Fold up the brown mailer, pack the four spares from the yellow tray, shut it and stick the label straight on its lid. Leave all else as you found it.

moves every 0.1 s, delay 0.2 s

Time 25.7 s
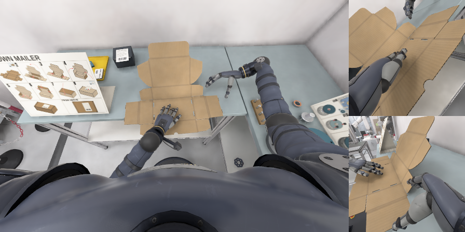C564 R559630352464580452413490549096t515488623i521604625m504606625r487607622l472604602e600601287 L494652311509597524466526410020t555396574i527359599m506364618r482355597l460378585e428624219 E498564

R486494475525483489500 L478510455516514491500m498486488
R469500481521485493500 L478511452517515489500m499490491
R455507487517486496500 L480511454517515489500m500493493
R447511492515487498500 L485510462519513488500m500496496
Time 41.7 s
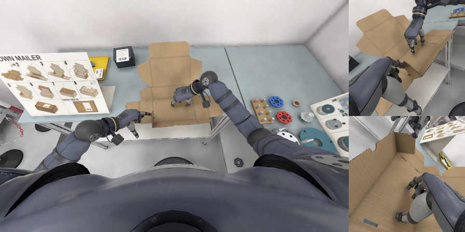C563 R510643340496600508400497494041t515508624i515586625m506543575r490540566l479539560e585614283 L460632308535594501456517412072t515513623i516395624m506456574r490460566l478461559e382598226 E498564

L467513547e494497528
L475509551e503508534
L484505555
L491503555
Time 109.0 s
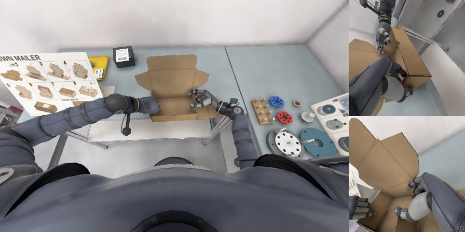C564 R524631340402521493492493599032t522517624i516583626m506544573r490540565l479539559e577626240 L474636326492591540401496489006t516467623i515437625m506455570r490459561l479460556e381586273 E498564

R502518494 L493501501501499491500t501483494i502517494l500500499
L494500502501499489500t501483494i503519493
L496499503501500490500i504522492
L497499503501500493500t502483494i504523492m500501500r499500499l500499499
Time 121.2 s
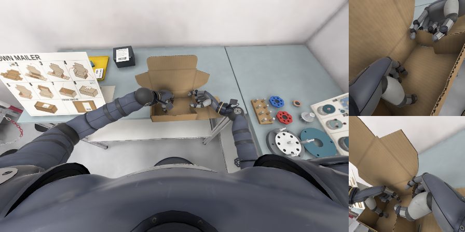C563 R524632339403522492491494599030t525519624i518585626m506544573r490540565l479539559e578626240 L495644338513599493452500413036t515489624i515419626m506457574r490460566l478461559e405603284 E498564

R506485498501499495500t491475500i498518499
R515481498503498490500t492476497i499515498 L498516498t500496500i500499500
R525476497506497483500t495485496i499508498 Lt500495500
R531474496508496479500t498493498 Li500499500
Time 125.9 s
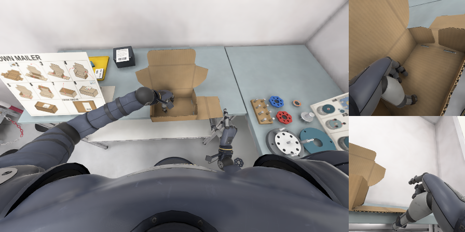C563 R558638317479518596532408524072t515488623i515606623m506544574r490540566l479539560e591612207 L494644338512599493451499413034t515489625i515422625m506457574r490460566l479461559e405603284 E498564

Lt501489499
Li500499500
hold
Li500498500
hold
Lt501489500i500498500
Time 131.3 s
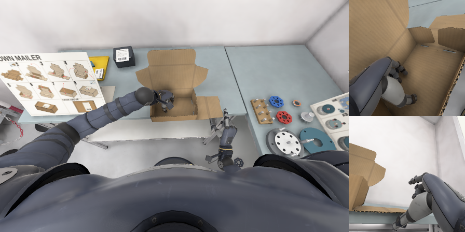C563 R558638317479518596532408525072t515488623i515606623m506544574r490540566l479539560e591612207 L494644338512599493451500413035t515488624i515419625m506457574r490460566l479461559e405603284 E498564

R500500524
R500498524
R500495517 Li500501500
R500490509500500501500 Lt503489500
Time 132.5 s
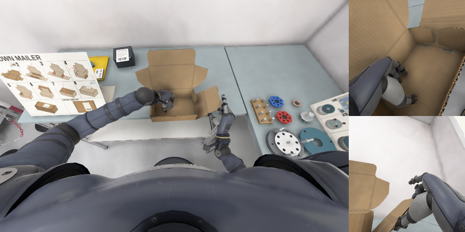C563 R547622326470507595541411520070t511489623i515606623m506544574r490540566l479539560e588616212 L494644338512599493451500413035t515488624i515419625m506457574r490460566l479461559e404603284 E498564

Rm500500501 Li500502500
R497504505t508498500
Rt509497500
Rt509496500
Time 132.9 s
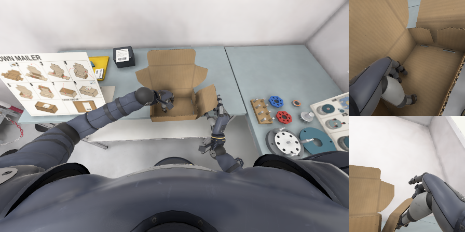C563 R544622326468504595542411518068t511492624i515606623m506544574r490540566l479539560e587617213 L494644338512599493451500413035t515488624i515418625m506457574r490460566l479461559e404603284 E498564

Rt510495499
Rt510495499 Lt503488500
Rt511494499m500499502
R497503504
Rt511494499 Li500503501
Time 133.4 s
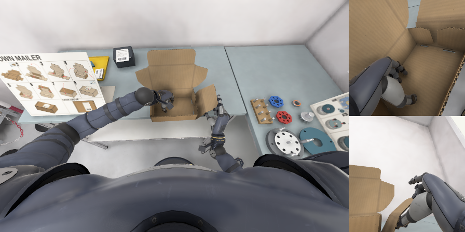C563 R544622326468504595542411518069t512491624i515606623m506544574r490540566l479539560e587617213 L494644338512599493451500413035t515487624i515418625m506457574r490460566l479461559e404603284 E498564

R497503504499499501500t511495499
Rt512494498r500499501 Li501503501
Li501503500
Rt512494498m499501502
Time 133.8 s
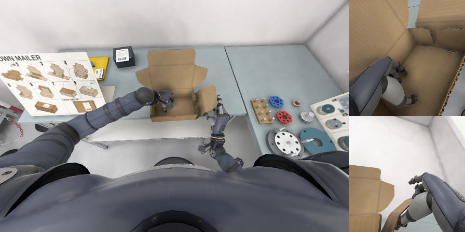C563 R544621326468504595542411518070t513490623i515606623m506543574r490540566l479539560e587617213 L494644338512599494451500413035t515488625i515419626m506457574r490460566l479461559e404603284 E498564

hold
hold
Rt512495498m500501502r500501500 Lt503487499
Rt513495498
Rt514495498
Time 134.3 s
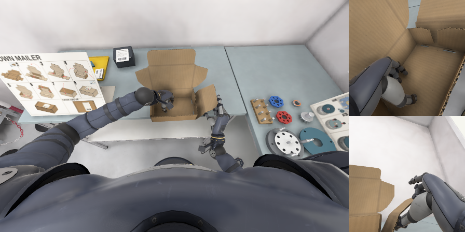C563 R544622326468504595542411518071t514489623i515606623m506543574r490540567l479539560e587617213 L494644338512599493451500413035t515488624i515419626m506457574r490460566l479461559e404603284 E498564

R499504504499499505500t515494498r499500499
R502506505499498512500
R501508505500497517500t515495498i500499501 Li500503499
R497509505502495517500t511496498
R494508505502495512500t503499500i500494502m500501501r501500500
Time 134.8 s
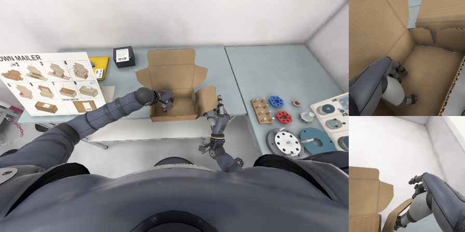C563 R545623326467499594553417518071t516489623i515606623m506543574r489540566l479539560e585618215 L494644338512599493452500413035t515487624i515419626m506457574r490460566l479461559e404603284 E498564

R492506505501496504500t501502501i500496502
R491504504500497497500t500504501i500494502
R491503505500497492500t500516503i500483503m500499499r500500498l500500499
R491503505500498490500t502527503i501472503m501500497r500500497l501500497
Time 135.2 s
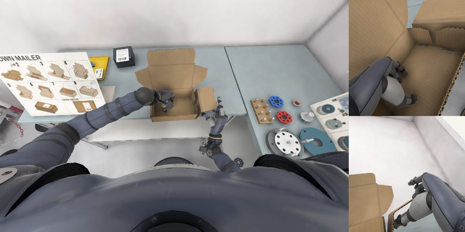C563 R543624326462494592557420518064t514494625i515601625m506544574r490540566l479539560e586619217 L494644338511599493451499413033t515486624i515420625m506457574r490460566l479461559e405603284 E498564

R491503505500498489500t503540500i502461499 Li500502501
R491502504500498488500t503527499i501475498m500500497r500500497l501501497e510498505 Lt503489500i501502501
R491501504500498487500t502486498i499515498m500500502r500500502l500500502
R491500504501497484500t504481496i498524499l500500502 Lt503490500i501501501
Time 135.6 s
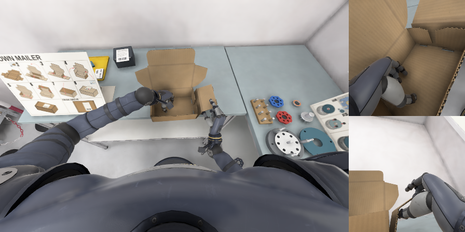C563 R539624326459500591542411519015t511523627i517562627m506545571r490540563l479539557e589618218 L494644338512599493451500413033t515486624i515420625m506457574r490460566l479461559e405603284 E498564

R489501503501497479500t506473495i499527498l500499502
R487501504502495475500t507478495m500500504r500500502l500500502
R486502505502492473500t507482496l500500501
R487503506502488473500t508490498i500501500m500499504r499500501 Lt502492500i501501500
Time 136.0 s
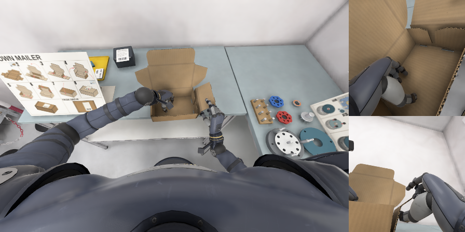C563 R535624326457510590512402517052t512501623i515591625m506544573r491540565l479539559e595616220 L494644338512599494452500412032t516485624i515420626m506457574r490460566l479461559e404603284 E498564

R488504508501484473500t507496499
R489506509498482473500t501506503i500495501m500499500
R490507509496482474500t500521504i501483500m500500497r500501498l500500499 Lt502495500
R491507509494484475500t501533503i502473498r500500497l500500497 Lt502496500i501501499
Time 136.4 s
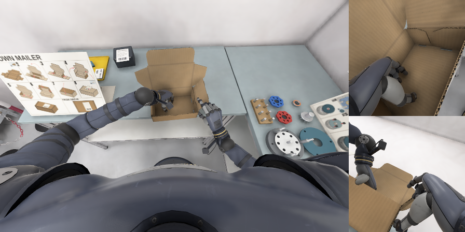C563 R530624326448525582474404512061t516492621i515592625m506544575r490540566l479539560e610608230 L494644338512599494452500412030t515483624i515419626m506457574r490460566l479461559e404603284 E498564

R492507508494486477500t503546497i503463492m500500497l501500497 Lt503498500
R493506508494488479500t505541494i502474493m500500497r500500497l501501497 Lt503499500
R493505507493490481500t506501500i498520502m500499502r500500502l500500502 Lt504501501
R492504506493492482500t509495500i497528505l500500502 Lt505501501
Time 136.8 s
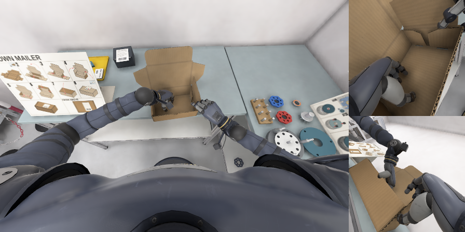C563 R526627327446553566436424508017t508517624i518554620m506545572r490540563l479539556e623595245 L494644338511599493452500412028t513482624i516420625m506457574r490460566l479461559e404603284 E498564

R492505506493493482500t512492501i498525504m500498504 Lt506502501
R495506507493494482500t512500500i500504500m500500503r500501503l500500502 Lt507504502i500499501
R497507508494496483500t511505500i500499500m500500503r500501503l500500501 Lt507506502i499500501
R497507508494497482500t507506500i500497500 Lt507507502
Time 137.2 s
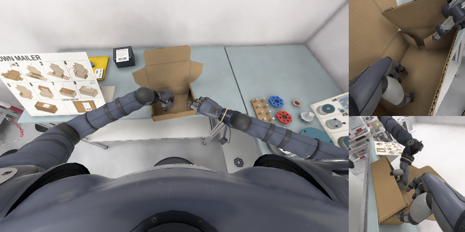C563 R524629327457571556417445505039t513508624i515581625m506543573r490539565l479539559e629583262 L494644339511599494452500413028t513481623i516419625m506457574r490460566l479461559e404603284 E498564

R497508508494498480500t502514500i500492500m500501500r500501500 Lt508508501
R497508509494498479500t502526497i502481497m501500497r500500497l500500497e492475541 Lt508510501
R497508508494498479500t499519498i501487498l501500497e488481538 Lt509512501
R497509507494498479500t499515498i500494499m501500497r499500497e485486537 Lt509513502
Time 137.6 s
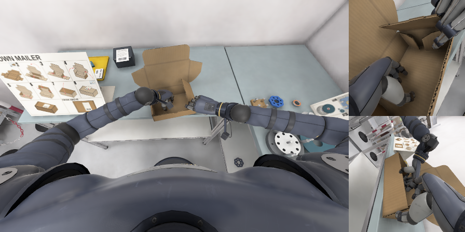C563 R524632328477583550405471504029t516513624i516572625m506543573r491540566l479539559e628572278 L494644339512599494452501413027t514480624i514419626m506457574r490460566l479461559e404603284 E498564

R498509508495499480500t500514498m501500497r499500497l500501498e483488535 Lt509514502
R498509509495499480500t500518498i501495500m501501498 Lt510516502
R499510509495498479500t500518498i502492499r499501498 Lt510518501
R499512510495498478500t499519497i502489498m501502500 Lt511519501
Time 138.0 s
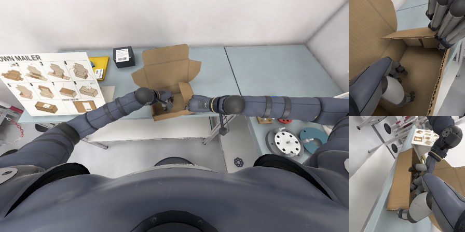C563 R524633329499588547400498502022t518518624i515568624m505542569r491539561l479540556e622566291 L494644339511599494451501413027t513480624i515419626m506457574r490460566l479461559e404603285 E498564

R500515510494499477500t498519496i503487497r499502500 Lt511521500
R501518510494500476500t497520495i503487497 Lt512521500
R503516511496500478500t497522495i502487497m501501501l500500499 Lt512522500
R506519511497501480500t497523494i502488497m502501501 Lt512522499
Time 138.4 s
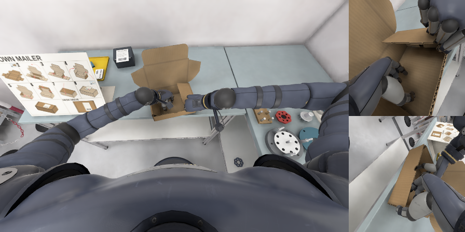C563 R525633329521587545403524498017t520521625i515564623m505543567r490540558l478540555e614564303 L494644340511599494451501413029t514482624i515419626m506457574r490460566l479461559e404603285 E498564

R506521511497502483500t498522494i503487497 Lt511522499
R499503506499500500500t498522493i502486496m502502501r500502502 L499503505499500500500t510523499
Rt499523493r500502502 L499503506
Rt500524492i503484495m501501500 Lt502510499
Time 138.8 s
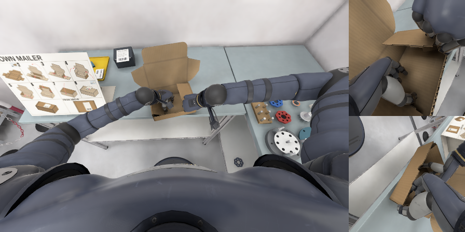C563 R526632330528585545405532498013t519524625i516562622m505542566r490540558l478540554e613563304 L494644339511599494451500413037t521490625i515419626m506457574r490460566l479461559e405603286 E498564

Rt500523493i502486496r499501501l501500499 Lt501501499i501498500
Rt500524492i503485496r499501500 Lt499496500i501497500
R500506502t500526491i503485495 L500503500t497494500
Rt500528489i503484493m501501499 Lt493492501
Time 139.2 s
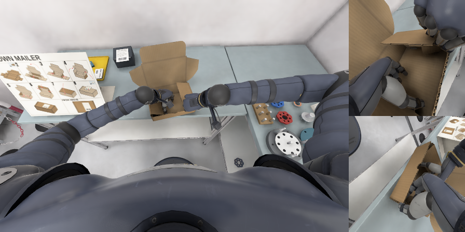C563 R526631329525585546404530498004t518530624i517554621m505544566r490541558l479540554e613562303 L494644339511599494451500413049t528502624i515419625m506457574r490460566l479461559e405603284 E498564

Rt500529489i503484493 Lt490491501
Rt500529488i503484493l500501499 Lt491491500
Rt500531487i503484493m501500499r500501500 Lt491493500
R498507501t501532486i504483492 L498503501t492493499
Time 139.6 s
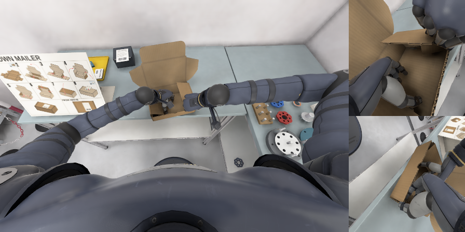C563 R526631329526585546405530498000t519532624i517550620m505545565r490541557l479541553e612562303 L494644339511599494452500413040t521493625i515419625m506457574r490460566l479461559e405603284 E498564

Rt501533485i504482491 Lt492494499
Rt501534484i504481490r499501500 L497503502t493494499
Rt501535483i504480489m501500499l500500499
Li500501500
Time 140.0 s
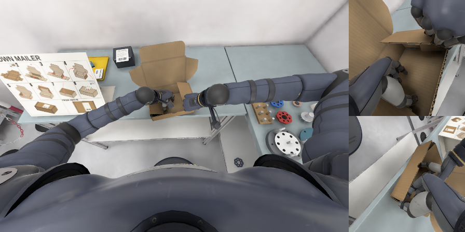C563 R526631329526585546405530498000t519534623i518549621m506544565r491542557l478541552e612562304 L494644339511599494451500413034t514486624i515418625m506457574r490460566l479461559e405603284 E498564

Rt501535482i505479487
Rt501536482i505478487 Lt498499500
Rt501537481i505477486m501500499r499501500
Lt499500501
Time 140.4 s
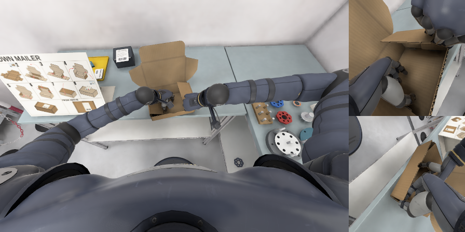C563 R526631329526585546405531498000t519535623i518548620m506544564r490542556l478541552e612562304 L494644339511599494451500413032t513485624i515419625m506457574r490460566l479461559e405603284 E498564

hold
Lt500501501
Lt500502500
Lt501502500
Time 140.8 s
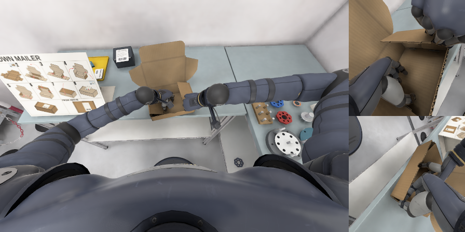C563 R526631329527585546405531498000t520535623i518548620m506545564r490542555l478541551e612562304 L494644339511599494451500413032t513485625i515419625m506457574r490460566l479461559e405603284 E498564

Lt501503500
L498505500
Rt500529487i503483490 L498507500t501503500
Rt500510497i501494497 L498511500
Rt500499500i500501500m500500499r500500499 L498514500
R498506500t500498500i500502500m499500500r500500501 Lt502503500
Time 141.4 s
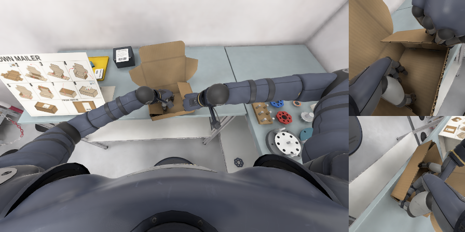C563 R526631329527585546405531498000t520535624i518548620m506545564r490542555l478541551e612562304 L494644339511599494451500413033t514486624i515420625m506457574r490460566l479461559e405603284 E498564

R498504500t500497500i500503501m500500501r500500501 L498515499
R498503499t500497500i500505501m500500501r500500501 Li499498500
R498501498t497488500i498521504m501498504r500498503l500499501 Lt502501501
R497497495t496479500i498535504m501498506r500499506l501498505
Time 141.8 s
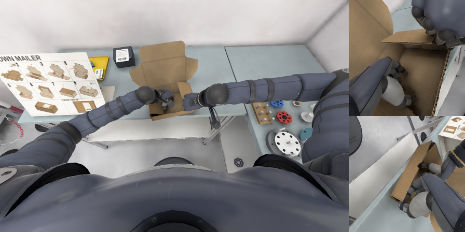C563 R526631329527585546405531498001t520531624i518549621m505544564r490542555l478541551e612562304 L495644340511599494451500413034t514488624i515421625m506457574r490460566l479461559e405603285 E498564

R495492493t495482500i498538502m501500510r499499507l500499504 Lt503500501i500496500
R494486489t497492500i500531499m501501508r499500511l501499503
R497481488499499501500t499500500i502519498m500501505r499500509l500500502 Lt504500501i500495500
R510483493497497506500i502509499m500500501r500501508 Li499495501
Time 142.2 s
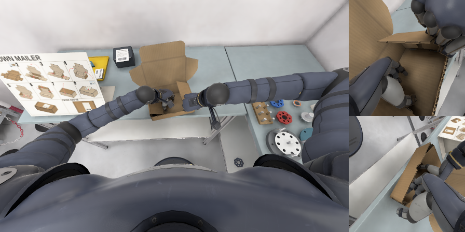C563 R524627326527585545405531498040t515511624i514589624m507543574r490540563l478540556e611561305 L495644340511599494451500413034t514488624i515421625m506457574r490460566l479461559e406603285 E498564

R524489500494495511500i502501500r500501505l500500502
R534494507493495514500i500490502m500500499r500501500
R538497510493494515500i499484502r500499497l501500502 L498515498t503501501
R537498512493494515500i499485502
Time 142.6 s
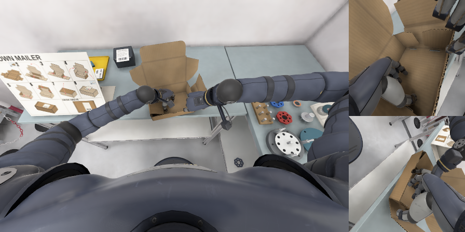C563 R532621324512591540402517490041t515513624i516595624m506543575r490541571l478539558e625555291 L495644340511599494451500413034t514487624i515420626m506457574r490460566l479461559e406603285 E498564

R536499514493495515500r500500498
R534500516494496513500r500500498e512505470 Lt504501501
R528501521496497510500
R521503523498497506500
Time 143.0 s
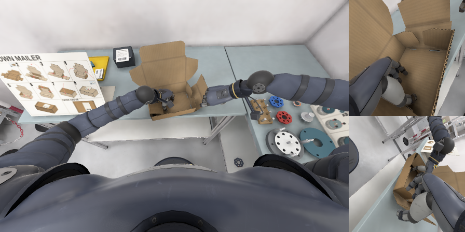C563 R548621329489594531402494483033t515514624i515580626m506544574r490540567l479539559e634553273 L494644340511599494451500413034t515487625i515419626m506457574r490460566l479461559e406603285 E498564

R513503520
R506503514 Li500496499
R502502507
R501501503
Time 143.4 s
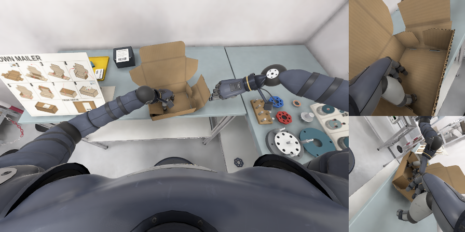C563 R554621336483594530403488480033t515514624i515580626m506544574r490540566l479539559e634555273 L494644340511599494451500413034t515487625i515419626m506457574r490460566l479461559e406603285 E498564

Lt503501500i500502500
Li500503500
Li500504500
hold
